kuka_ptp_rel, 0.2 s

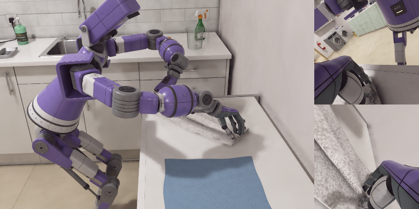R joints 125 58 -102 84 74 -33 -16, 680 -321 29, 39 -31 -87, 71 70 6, 16, tips 15 30 124, 21 61 127, 4 62 126, -14 63 123. L joints 125 26 -99 98 -48 67 105, 395 -29 30, -6 -5 -100, 71 70 -8, 18, tips 15 -31 124, 21 -64 126, 4 -64 126, -13 -62 123. Torso joints 342. Camera 376 -1399 712, 0 89 -45, 100 -2 -3

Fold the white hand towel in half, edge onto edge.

R: PTP_REL {A1 -0.19, A2 0.41, A3 1.13, A4 -2.30, A5 8.77, A6 -1.52, A7 -7.03}
R: GRIP(45.7)
R: SET_thumb({thumb_x -0.1, thumb_y -2.4, thumb_z 0.3})
R: SET_index({index_x 0.0, index_y 3.9, index_z -1.0})
R: SET_middle({middle_x -0.6, middle_y 2.1, middle_z -0.3})
R: SET_ring({ring_x 1.0, ring_y -4.3, ring_z -2.2})
L: PTP_REL {A1 0.08, A2 -0.60, A3 -0.19, A4 0.63, A5 -0.21, A6 -0.94, A7 0.86}
L: GRIP(46.5)
L: SET_thumb({thumb_x 1.0, thumb_y 2.9, thumb_z 0.1})
L: SET_index({index_x 0.4, index_y -4.8, index_z -0.5})
L: SET_middle({middle_x 0.9, middle_y -7.0, middle_z -1.2})
L: SET_ring({ring_x 1.6, ring_y -3.5, ring_z -0.3})
